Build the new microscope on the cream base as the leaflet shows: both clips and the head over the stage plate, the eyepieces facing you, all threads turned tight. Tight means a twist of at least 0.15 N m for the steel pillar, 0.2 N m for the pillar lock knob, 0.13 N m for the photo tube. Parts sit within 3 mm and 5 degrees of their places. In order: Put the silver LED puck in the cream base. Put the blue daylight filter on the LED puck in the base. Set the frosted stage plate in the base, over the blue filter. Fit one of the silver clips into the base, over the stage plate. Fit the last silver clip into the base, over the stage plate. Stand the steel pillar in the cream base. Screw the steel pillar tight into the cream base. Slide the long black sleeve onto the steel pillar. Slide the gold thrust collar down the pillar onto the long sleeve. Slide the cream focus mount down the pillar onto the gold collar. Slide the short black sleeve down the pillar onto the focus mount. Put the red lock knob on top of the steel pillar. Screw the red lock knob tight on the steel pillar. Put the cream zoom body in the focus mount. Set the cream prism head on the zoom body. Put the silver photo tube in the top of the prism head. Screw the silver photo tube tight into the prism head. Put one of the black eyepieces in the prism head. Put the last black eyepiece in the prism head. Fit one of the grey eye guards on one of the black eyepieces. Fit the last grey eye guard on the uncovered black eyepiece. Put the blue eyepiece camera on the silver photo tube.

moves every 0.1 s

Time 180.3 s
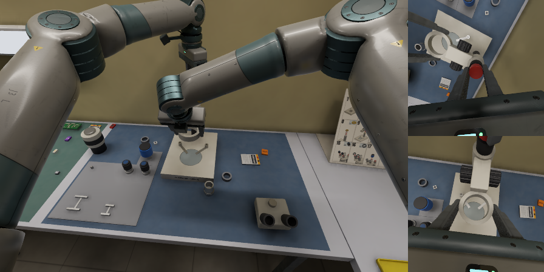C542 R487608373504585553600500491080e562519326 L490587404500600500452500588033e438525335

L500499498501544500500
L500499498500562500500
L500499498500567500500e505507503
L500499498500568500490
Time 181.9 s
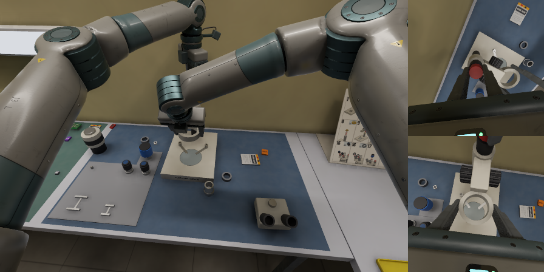C542 R487608373504585553600500491080e562519326 L490587404500600500543500410033e437532337

L500499498500569500500
L500499498500569500500
L500499498500568500500e505504502
L500499498500568500500
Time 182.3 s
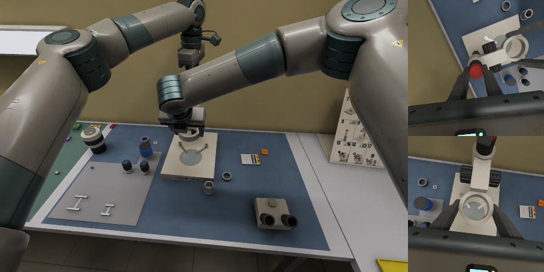C542 R487608373504585553600500491080e562519326 L490587404500600500462500407033e437533337

L500499498500565500500
L500499498500546500500
hold
hold
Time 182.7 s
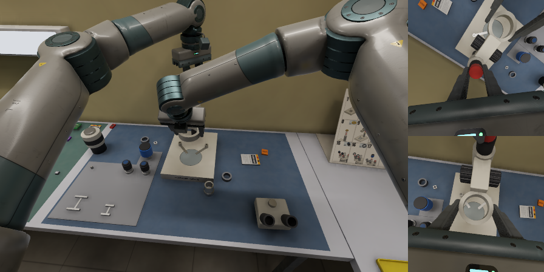C542 R487608373504585553600500491080e562519326 L490587404500600500422500437033e437534337

hold
hold
L500499498500477500510e505497500
L500499498500454500509
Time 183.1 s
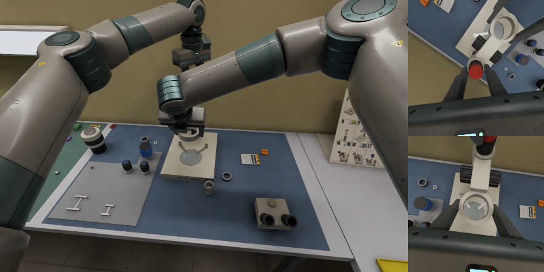C542 R487608373504585553600500491080e562519326 L490588403500600500431500427043e437534337

L500499499500437500500
L500499499500433500500
L500499499500432500500e507499501
L500499498500432500500
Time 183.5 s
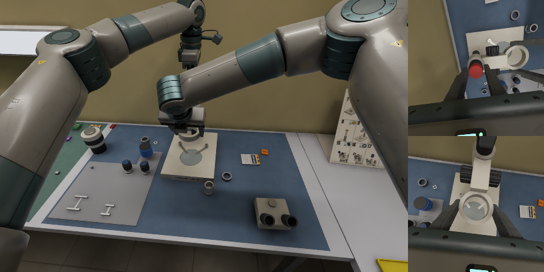C542 R487608373504585553600500491080e562519326 L490587404500600500505500400042e437533337

L500499498500432500500e506496500
L500499498500432500500
L501499499500432500500
L501499498500432500500e506498500
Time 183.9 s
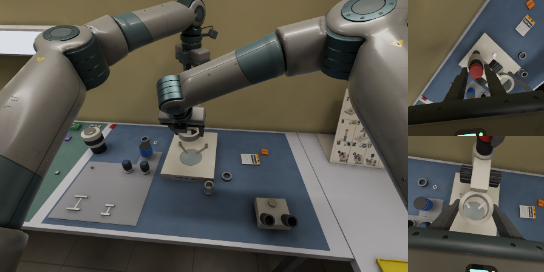C542 R487608373504585553600500491080e562519326 L490587404500600500577500436042e437531337

L501499498500431500500
L500498498500431500500
L500499498500432500500e505498500
L500499498500432500500
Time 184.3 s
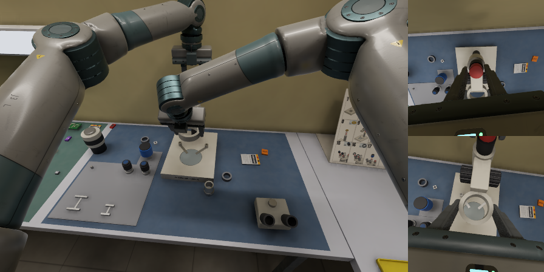C542 R487608373504585553600500491080e562519326 L490587403500600500599500513042e438530337

L501499499500432500500
L501499499500432500500e504498498
L501499499501432500500
L500498499501432500500
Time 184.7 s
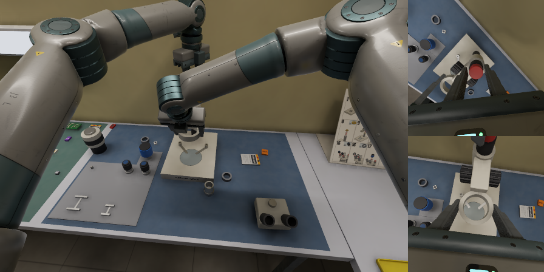C542 R487608373504585553600500491080e562519326 L490588404500600500557500582042e438528336

L500499498500431500500e504497499
L500499498500431499500
L501499498500432500500
L501499498500436500500e506497499
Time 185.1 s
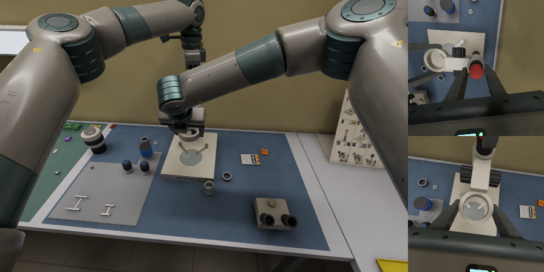C542 R487608373504585553600500491080e562519326 L490588403500600500478500598042e438526336

L501499499500455500500
L500499499501480500484
L500499499501516500500
L500499498500544500500
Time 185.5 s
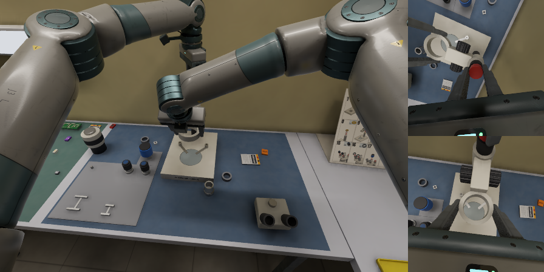C542 R487608373504585553600500491080e562519326 L490587404500600500463500593033e438525335

L500499498500561500500e504508503
L500499498500567500491
L500499498500568500500
L500499498500568500500e504507502
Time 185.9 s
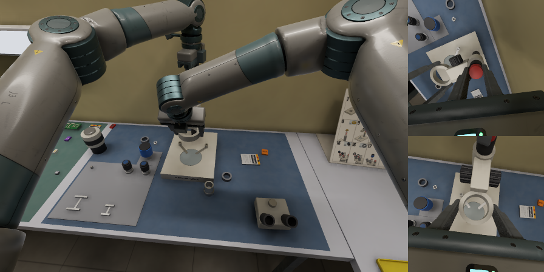C542 R487608373504585553600500491080e562519326 L490587404500600500541500591032e438527336

L500499498500568500500
L500499498500569500500
L500499498500569500500
L500499498500569500500e504506502
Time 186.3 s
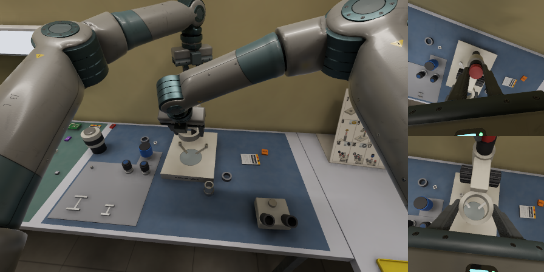C542 R487608373504585553600500491080e562519326 L490587404500600500595500531032e438529336

L500499498500568500500
L500499498500568500500
L500499498500568500500e504506501
L500499498500568500500
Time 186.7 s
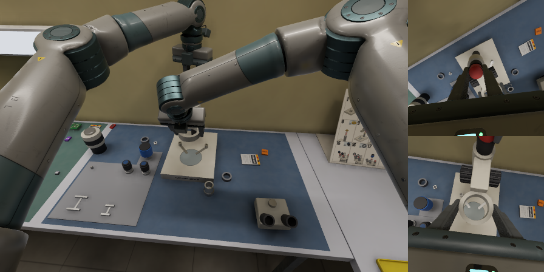C542 R487608373504585553600500491080e562519326 L490588404500600500587500451032e437531337

L500499498500568500500
L500499498500568500500e503505501
L500499498500569500500
L500499498500569500500
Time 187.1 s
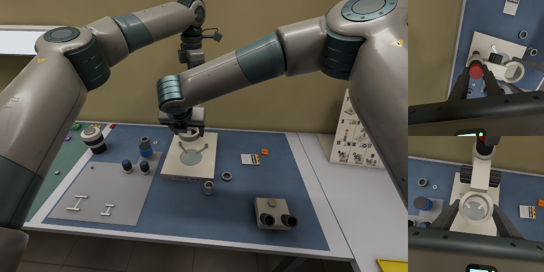C542 R487608373504585553600500491080e562519326 L490588404500600500523500403032e437532337

L500499498500569500500e503505501
L500499498500568500500
L500499498500568500500
L500499498500564500500e504504501
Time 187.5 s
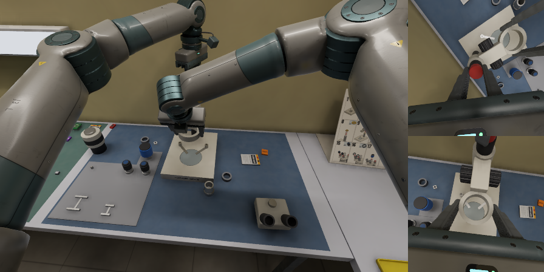C542 R487608373504585553600500491080e562519326 L490588404500600500444500417032e437533337

L500499498500545500500
L500499498500523500500
hold
hold
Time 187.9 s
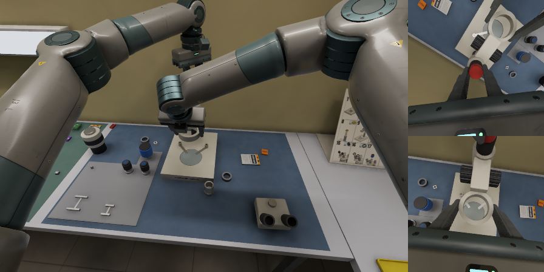C542 R487608373504585553600500491080e562519326 L490588404500600500422500437032e437533337

hold
L500499498500477500510
L500499498500454500500
L500499498500437500500e505498500
L500499499500433500500
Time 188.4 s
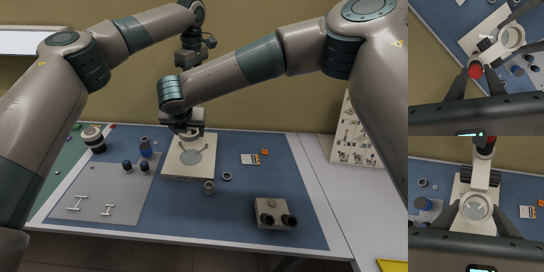C542 R487608373504585553600500491080e562519326 L490588403500600500455500411042e437533337

L500498499500432500500
L501499498500432500500
L501499498500432500500e506498500
L501499498500432500500
